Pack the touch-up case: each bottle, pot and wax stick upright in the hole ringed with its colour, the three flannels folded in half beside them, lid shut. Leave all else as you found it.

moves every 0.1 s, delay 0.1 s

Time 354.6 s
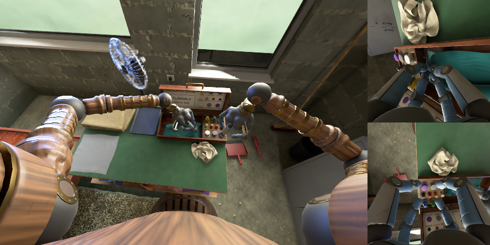C557 R559668343486599500435491576060t500460679i540500679m500540679r460500679e649619280 L516703368563576483430546445000t500511681i514498681m502493682r488504681e385614334

L500504498499498490500
L500504499499499491500e498522483
L500504499499499493500
L499502499499499495500
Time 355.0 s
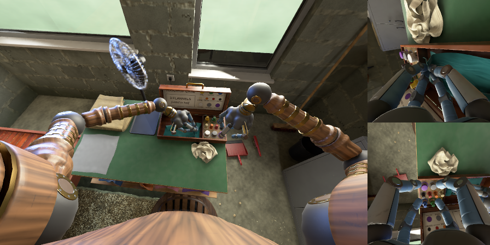C557 R560668343486599500435491576060t500460679i540500679m500540679r460500679e650618281 L517705368574565483439554442000t500511681i514498681m502493682r488504681e383624325

L499501499500499497500
hold
hold
L499499499
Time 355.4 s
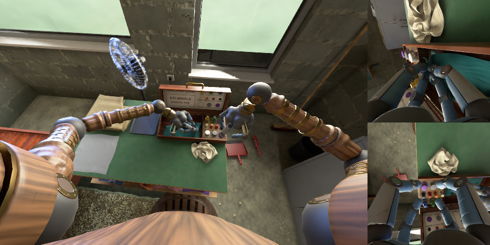C557 R560668343486599500435491576060t500460679i540500679m500540679r460500679e650618281 L518705367577562484443556440000t500511681i514498681m502493682r488504681e383628321

L500499499
L501500499
L502500499
L502500499
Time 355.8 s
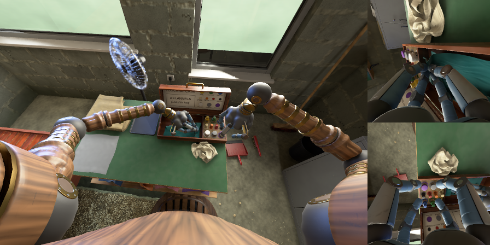C557 R560668343486599500435491576060t500460679i540500679m500540679r460500679e650618281 L518705367577562484443556441000t500511681i514498681m502493682r488504681e383628322

L502501499t500474482i463502473m498541472r537496473
Lt500485489i476502484m498522487r523496484
Lt500500496i494502494m498500496r505496494
Lt500505499i501501498m498491498r497496498
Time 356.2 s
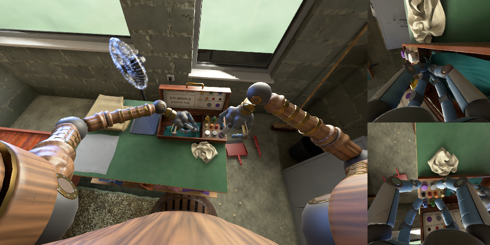C557 R560668343486599500435491576060t500460679i540500679m500540679r460500679e650618281 L519706367577562484443556441000t500512680i514499681m502492683r488504681e384629322

Lt500505499i501501498m498486499r497496498
Li501501499m498489496r497497499
Lm499494497
Lt500499500m500501498r499500500
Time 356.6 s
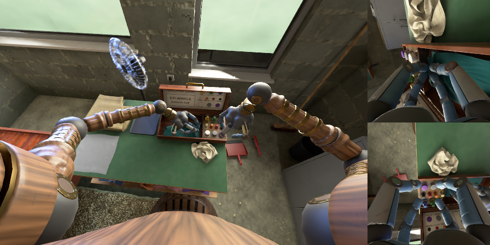C557 R560668343486599500435491576060t500460679i540500679m500540679r460500679e650618281 L519706367577562484443556441016t500517678i515500678m500481679r484499678e384629322

Lt500503501i504500501m500499501r496501501
Lt500503500
Lt500505500i506500500m500497500r495500500
Li504500500m500498500r497500500
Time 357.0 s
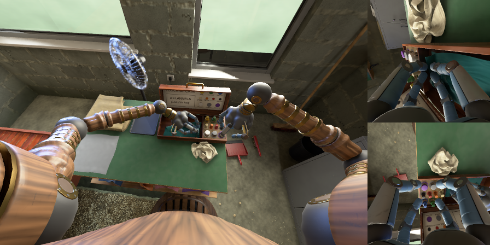C557 R560668343486599500435491576060t500460679i540500679m500540679r460500679e650618281 L519706367577562484443556441019t500519679i518500679m500480679r481500679e384629322

L499499499
hold
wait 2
L497498499
L493494499
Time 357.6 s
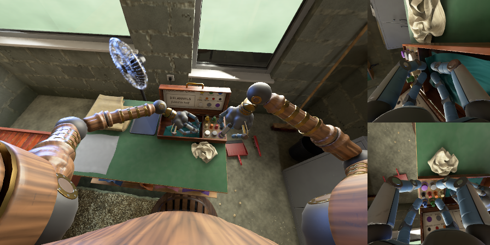C557 R560668343486599500435491576060t500460679i540500679m500540679r460500679e650618281 L519706367577562484443556441023t500521679i522500679m500479679r479500678e384628322

L489490500
L486488500499500500500
L484486500499500501500t500502500i501500500m500498500r498500500
L482484499500500503500e486482503
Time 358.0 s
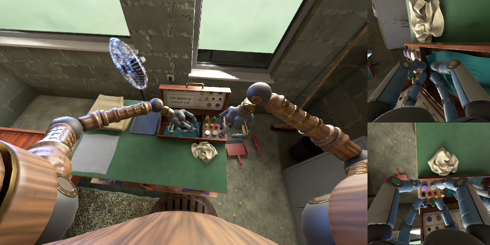C557 R560668343486599500435491576060t500460679i540500679m500540679r460500679e650618281 L514701367577562484443556440023t500521679i522500679m500479679r479500679e380627321

L481482499501499504500t500503500i503500500m500497500r497500500e484476505
L480481499501499505500e484474505
L479480498501499506500t500503500i503500500m500497500r497500500e484472505
L478479496501499506500e484471504
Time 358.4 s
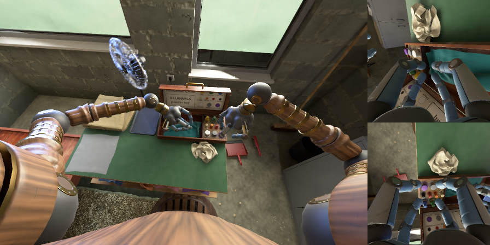C557 R560668343486599500435491576060t500460679i540500679m500540679r460500679e650618280 L506694368573567486440552440029t500524679i524500679m500476679r476500678e373617322

L478480495501499506500t500503500i504500500m500496500r496500500e484470503
L477481496501499507500i503500500
L477482495500498508500t500504500i504500500m500496500r496500500
L477484494500498508500i503500500
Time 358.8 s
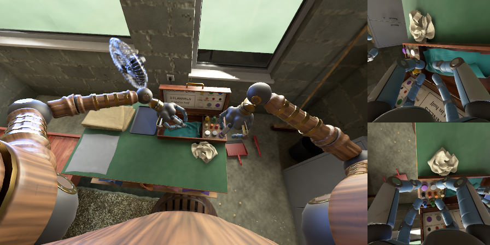C557 R560668343486599500435491576060t500460679i540500679m500540679r460500679e650618280 L496685366565575489436547439035t500528679i528500679m500472678r472500678e365603323

L477485493501499508500t500504500i504500500m500496500r496500500
L478487491501499507500
L480488491501498507500t500503500i504500500m500496500r496500500e491472500
L481490491501498506500e493474500
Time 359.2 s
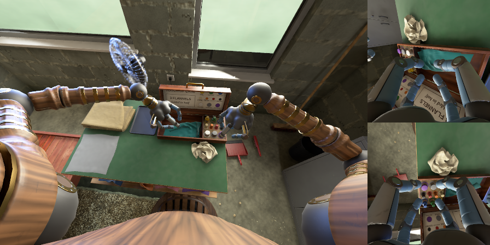C557 R560668343486599500435491576060t500460679i540500679m500540679r460500679e650618280 L486679363556582492433540438043t500532679i531500679m500469678r469500678e359590323

L483491492501499506500t500503500i503500500m500497500r497500500
L486493493500500505500
L490495495500500503500
hold
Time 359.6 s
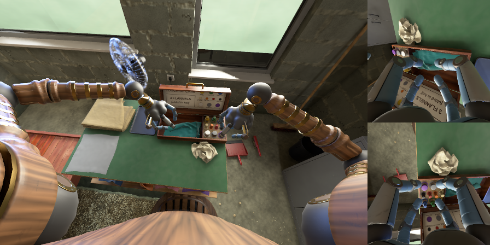C557 R560668343486599500435491576060t500460679i540500679m500540679r460500679e650618280 L479676361550587494431535437049t500535679i534500679m500466678r465500678e356580322

hold
hold
hold
L499501501500499502500t500498500i499500500m500501500r501500500
L499503503501497504500t500497499i496500499m500504499r504500499
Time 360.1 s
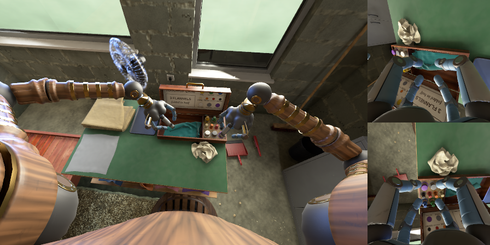C557 R560668343486599500435491576060t500460679i540500679m500540679r460500679e650618280 L479676360549587494431535437050t500535679i535500679m500465678r465500678e356579322

L499504505502497505500t500490496i485500494m500515494r515500494
L499505505502497505500t500497501i496500501m500503501r503500501
L499506506503496506500t500498502i499500502m500501502r501500502
L499507507503495507500t500500502i501500503m500498503r498500503
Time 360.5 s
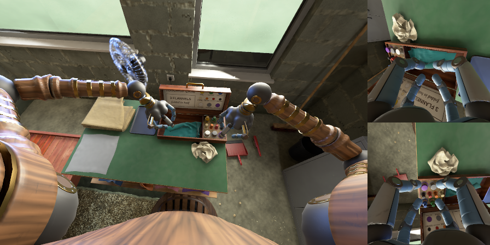C557 R560668343486599500435491576060t500460679i540500679m500540679r460500679e650618280 L478678363543590498431531434034t500528677i525500676m500474676r474500676e359577326

L499507507503495507500t500496500i498500501m500503501r503500501e516493516
L500509507503494508500t500494498i492500497m500508497r508500497
L500510507504494509500t500498500i498500500m500502500r502500500
L499511506504494509500t500496500i496500500m500504500r504500500
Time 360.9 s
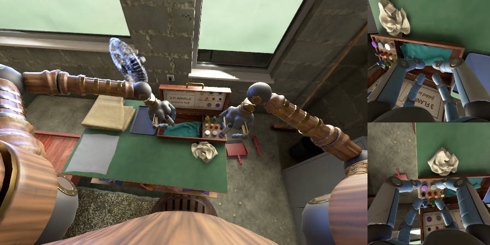C557 R560668343486599500435491576060t500460679i540500679m500540679r460500679e650618281 L478682367533594505433526430032t500526678i526500679m500474678r474500678e365574332

L499512505504494509500t500497501i498500501
L500513505504494509500t500494501i496500501m500506501r506500501
L500513505504494510500t500496500i495500500
L500514503504493510500t500495500i495500500m500505500r505500500
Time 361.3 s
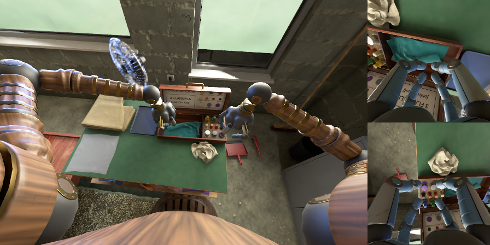C557 R560668343486599500435491576060t500460679i540500679m500540679r460500679e650618281 L478687370519597512437522426024t500522679i522500679m500478679r478500679e372576338

L500514501504493510500t500495500i494500500m500506500r506500500
L500514501503494510500t500495500i495500500m500506500r506500500e527507516
L500515501503495508500t500495500i494500500m500506500r506500500e525506514
L500515499502497506500t500495499i494500499m500506499r506500499
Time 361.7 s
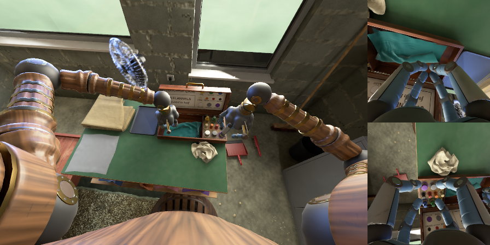C557 R560668343486599500435491576060t500460679i540500679m500540679r460500679e650618280 L477694372502598519442516420011t500515679i516500679m500484680r484500680e383579345

L499515498501498503500t500495500i494500499m500506499r506500499
L499515499t500495500i494500499m500506499r506500499
L499515499t500494499i494500499m500506499r507500499
L499514499t500495497i493500496m500507496r508500496
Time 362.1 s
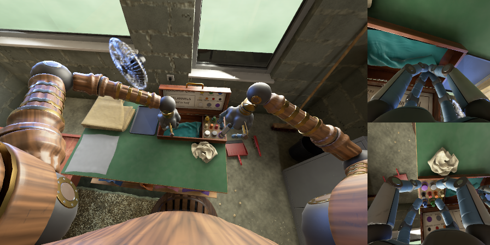C557 R559668343486599500435491576060t500460679i540500679m500540679r460500679e649618280 L477701372496598520444515419004t500511680i512500680m500488680r488500680e388584347

L499512499t500494496i491500495m500509495r509500495
L499511499t500494497m500509495r509500495
L499509499t500490495i486500493m500515492r514500492e504504501
L499507499t500481489i474500483m500527483r527500483
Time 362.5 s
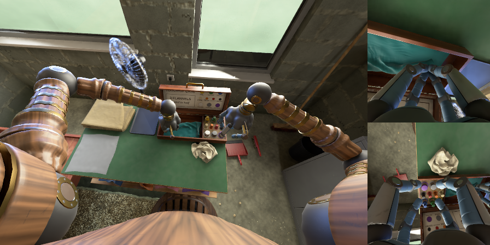C557 R559668343486599500435491576060t500460679i540500679m500540679r460500679e649618280 L477707372496598520444515419002t500511680i511500680m500489680r489500680e389588346

Lt500474482i463500472m500538472r538500472
L499501499t500474482i463500472r538500472
Lm500537472
hold
hold
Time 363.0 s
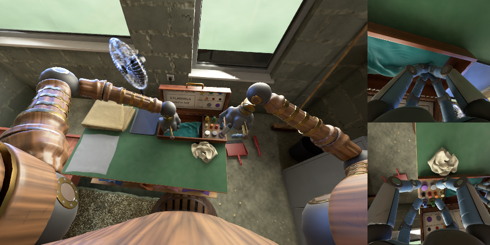C557 R559668343486599500435491576060t500460679i540500679m500540679r460500679e649618280 L477709372496598520444515419000t500509679i510500679m500491680r490500680e390589346

hold
L499500499
hold
hold
L499500499
hold
L499500499
L499500499
hold
L499500499
hold
L499500499
hold
L499500499
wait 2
L499500499
L499501499
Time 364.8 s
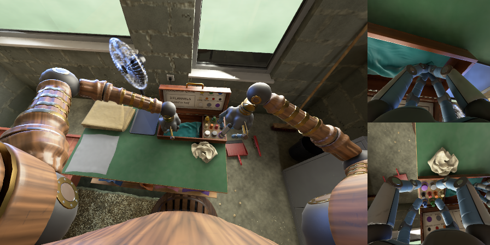C557 R559668343486599500435491576060t500460679i540500679m500540679r460500679e649618280 L477710372496598520444515419000t500509679i510500679m500491680r490500680e390589346

L499501500
L499501500
L499501501
L498501503
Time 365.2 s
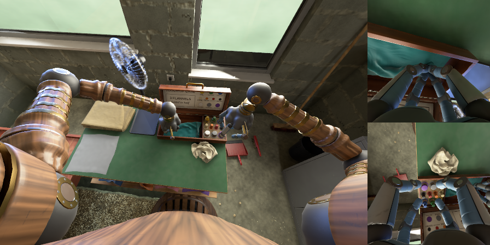C557 R559668343486599500435491576060t500460679i540500679m500540679r460500679e649618280 L477710372496598520444515419000t500509679i510500679m500491680r490500680e390590346

L497500504
L497500505
L497500505
L497500505
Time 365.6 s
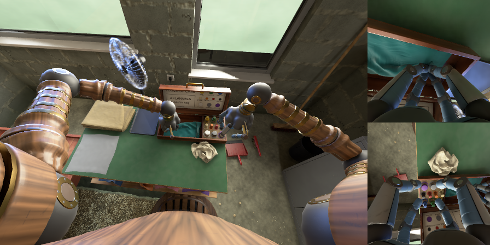C557 R559668343486599500435491576060t500460679i540500679m500540679r460500679e650618280 L477711374496598520444515419000t500509679i510500679m500491680r490500680e390590346

L497500505
L497500505
L497500505
L497500504
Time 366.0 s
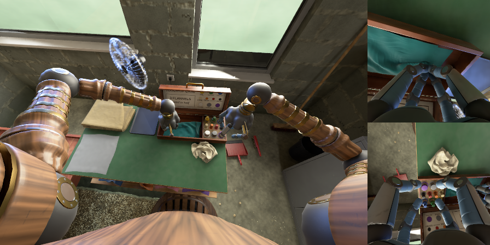C557 R559668343486599500435491576060t500460679i540500679m500540679r460500679e649618280 L476711377496598520444515419000t500509679i510500679m500491680r490500680e390589346

L498499504
L498499504
L498500504
L497500505
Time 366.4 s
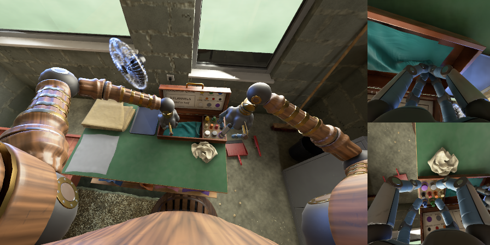C557 R559668343486599500435491576060t500460679i540500679m500540679r460500679e649618280 L475711379496598520444515419000t500509679i510500679m500491680r490500680e390589346

L497500505e503498502
L498499505e503498502
L498499504e503498502
L498500504
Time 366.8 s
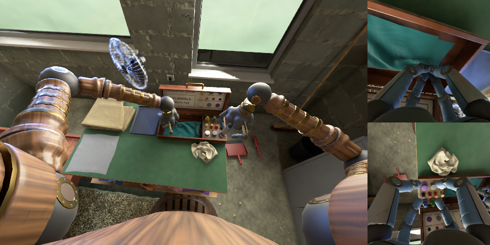C557 R559668343486599500435491576060t500460679i540500679m500540679r460500679e649618280 L475711381496598520444515419000t500509679i510500679m500491680r490500680e390588347

L498500505
L498499505
L497499504
L497500504
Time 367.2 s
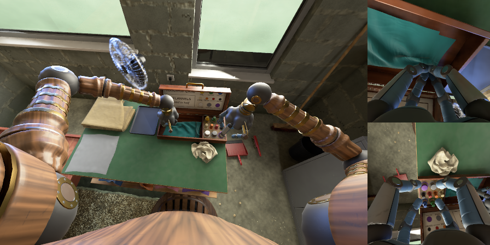C557 R559668343486599500435491576060t500460679i540500679m500540679r460500679e649618280 L474710384496598520444515419000t500509679i510500679m500491680r490500680e390588347

L498500505
L498499505
L498499504
L498500505
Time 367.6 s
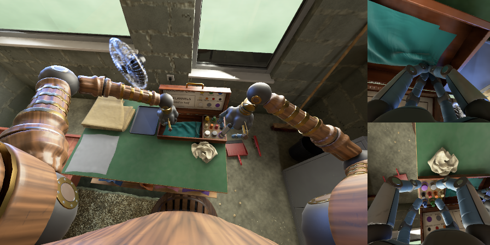C557 R559668343486599500435491576060t500460679i540500679m500540679r460500679e649618280 L473711386496598520444515419000t500509679i510500679m500491680r490500680e390588347

L498500505
L499499503
L499499501
hold
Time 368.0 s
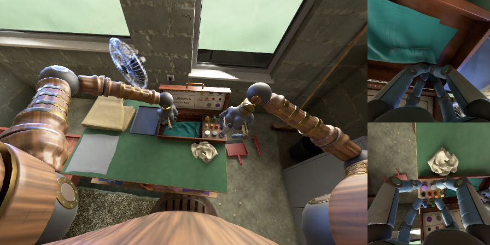C557 R559668343486599500435491576060t500460679i540500679m500540679r460500679e650618280 L473711388496598520444515419000t500509679i510500679m500491680r490500680e390588347

Lt500478485i467501476m500533475r533500475
Lt500484489i475501483m501525483r525500483
L499498499t500490493i484501490m501516490r516499490
L499494498t500496497i494500496m502507496r506499496
L499491498t500497498i495500497m502505497r505499497
L499489498r506499496
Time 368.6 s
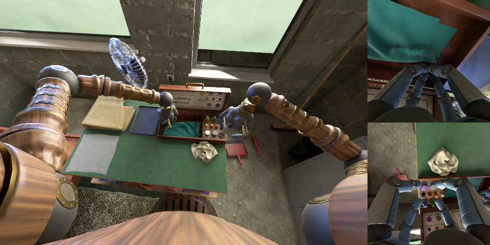C557 R559668343486599500435491576060t500460679i540500679m500540679r460500679e649618280 L473709388496598520444515419001t500510679i511500680m500490680r489500680e390587347

L499491496501501500500m501506496e501492502
L500495494503502501500r506499496
L503497491504503501500
L506498487506504501500
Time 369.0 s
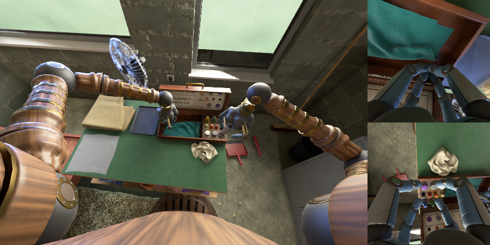C557 R559668343486599500435491576060t500460679i540500679m500540679r460500679e650619280 L473706387496597523442516420002t500511679i512500680m501489680r489500680e389584347

L507499484507505501500r506499497
L508500483507505500500i494501496
L506500485506504501500
L503501489506503501500
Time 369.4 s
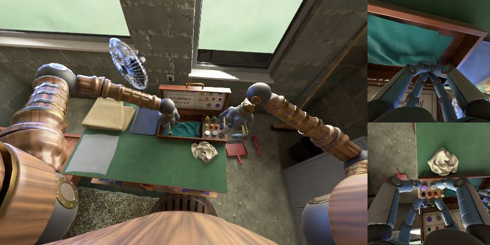C557 R559668343486599500435491576060t500460679i540500679m500540679r460500679e649619280 L477706381497595532437523426002t500511679i512500680m501489680r488499680e390586347

L501503493504503500500m500506497
L500507495e504504501
L499509497t500497498i494500497
L499509499t500493495i488500493m500512493r512499493
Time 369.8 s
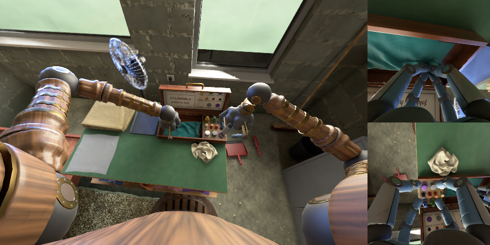C557 R560668343486599500435491576060t500460679i540500679m500540679r460500679e650619280 L478707378498593537434526430002t500511679i512500679m500489680r488499680e390588347

L499507499t500483490i475500485m500525484r525500484
Lt500475483i464500474m500536473r536500473
Li464500474m500536473r536500473
Lt500476484
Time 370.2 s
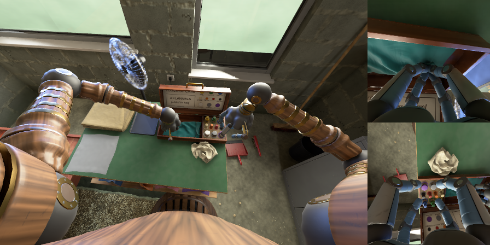C557 R559668343486599500435491576060t500460679i540500679m500540679r460500679e649618280 L478710378498593537434526430000t500509678i510500679m500491679r490499679e391590347

hold
L499499500
L498499503t500476484r536500474
L498499505i464500473m500536473r537501473
L498499505
L498500504
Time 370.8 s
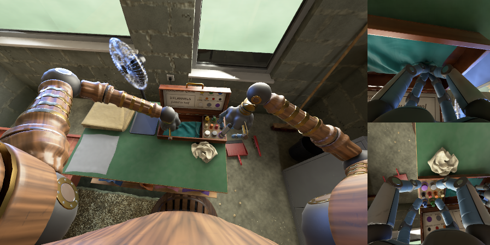C557 R559668343486599500435491576060t500460679i540500679m500540679r460500679e649618280 L478710379498593537434526430000t500508678i510500679m501490679r490499679e391590347

L499500504
L499500505
L498499505
L498499505
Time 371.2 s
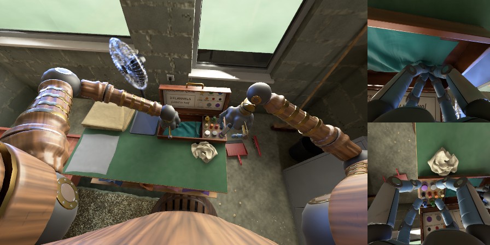C557 R559668343486599500435491576060t500460679i540500679m500540679r460500679e649618280 L477710382498593537434526430000t500508678i510500679m501491679r490499679e391590347

L498500505
L498500505
L499499504e504496503
L499499504
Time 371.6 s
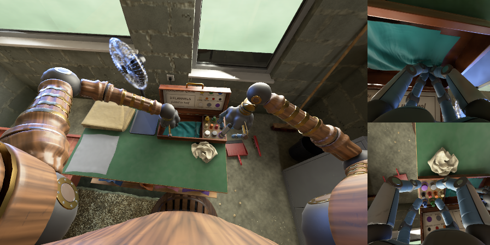C557 R559668343486599500435491576060t500460679i540500679m500540679r460500679e649618280 L477710384498593537434526430000t500508678i510500679m501491679r490499679e391589347

L499500505
L498500505t500475484
L498499504
L498499504
